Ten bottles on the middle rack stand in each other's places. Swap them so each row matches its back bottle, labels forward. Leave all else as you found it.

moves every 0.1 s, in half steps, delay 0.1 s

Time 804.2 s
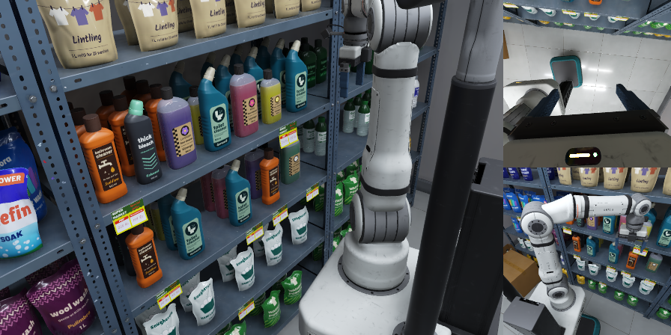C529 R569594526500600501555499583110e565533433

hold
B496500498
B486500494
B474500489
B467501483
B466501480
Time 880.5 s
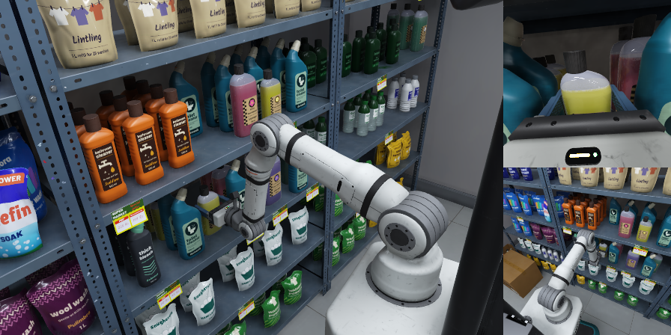C529 R447697547428500570570500572083e510609487

R498512502
R502506498
hold
hold
R502502500500500500517
hold
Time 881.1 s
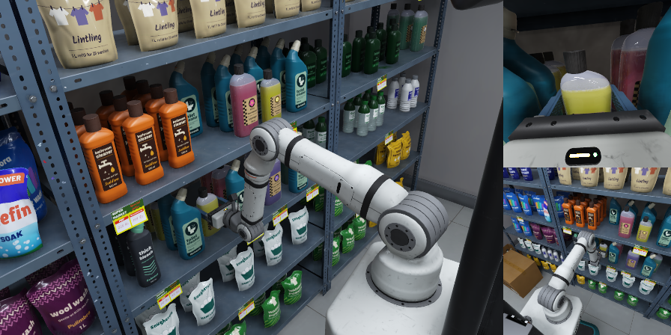C529 R446699548428500570570500572083e509612487

hold
R500500500
hold
hold
hold
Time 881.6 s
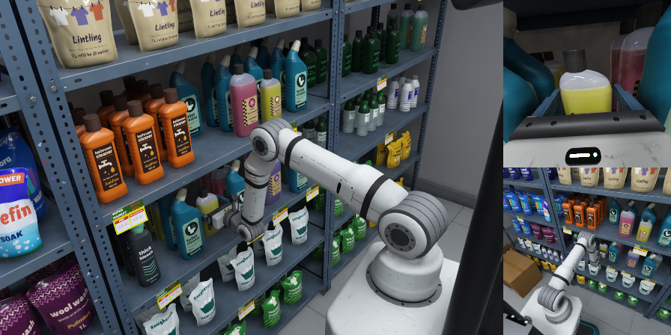C529 R446700548428500570570500572100e509612487

hold
hold
R517498485
R535498465
R552498448
R563498439
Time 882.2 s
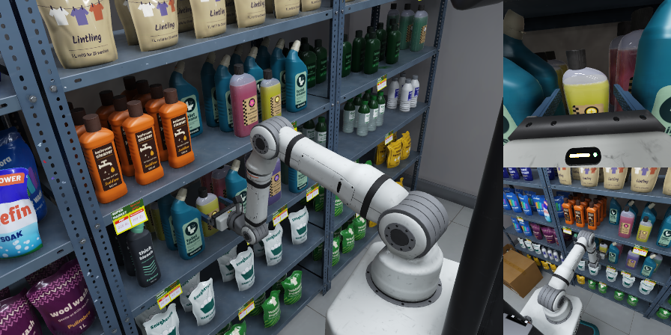C529 R451700544428500570570500572100e510611487

R571498434
R575498438500500500510
R589498459
R599498486
R600498524500500502500
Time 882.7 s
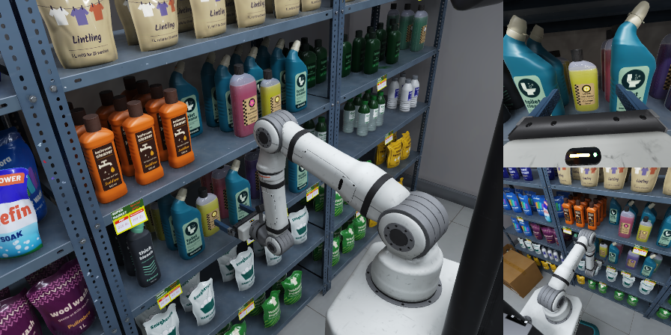C529 R471700530428501570570500572110e512607488

R589498555
R572498568
R553498566
R528500552
R509500539
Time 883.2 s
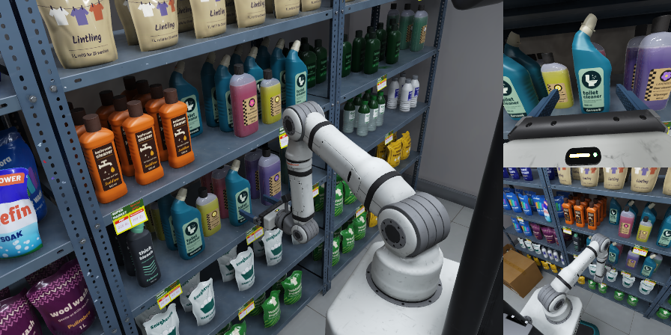C529 R491699544428500570570500572110e531607503

R500500522
R501498510
hold
hold
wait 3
R487500511
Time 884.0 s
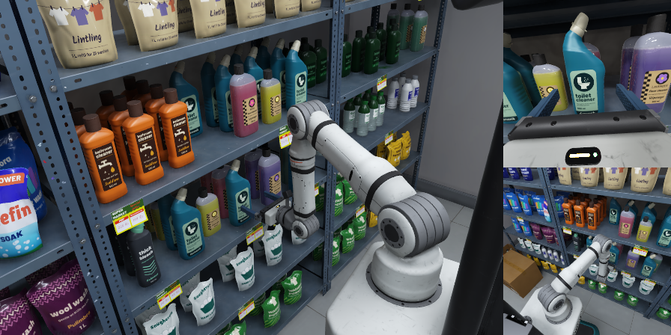C529 R491699548428500570570500572110e535607504

R472502522
R459502533
R457502538
R457500540
R461500539
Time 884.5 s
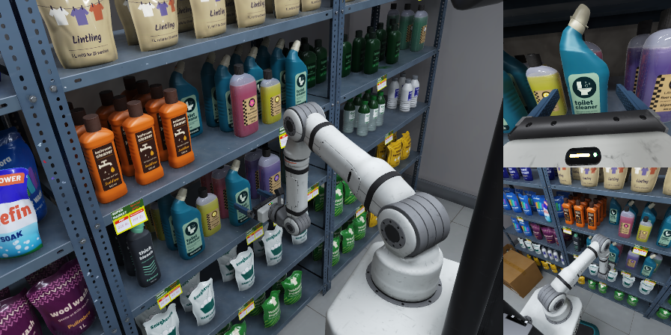C529 R482700555428500570570500572110e531608503

R467498533
R474498526
R480500520
R485500513
R493500507
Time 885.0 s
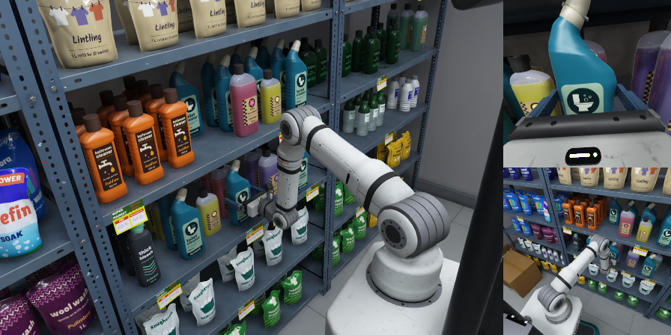C529 R475699562428500570570500572110e529610502

R498500502
hold
R500500500500500500460
R500500500500500500460
R502498500500500500460
R502498500500500500460
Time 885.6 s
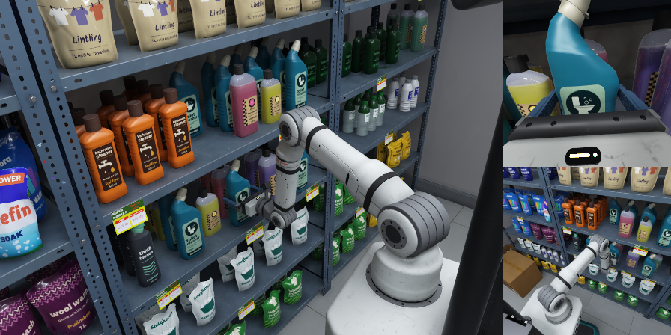C529 R474700563428500570570500572103e529610502

R500498500500500500460
R500498500500500500490
R500496500500500500490
R500488500500500500490
R500478500
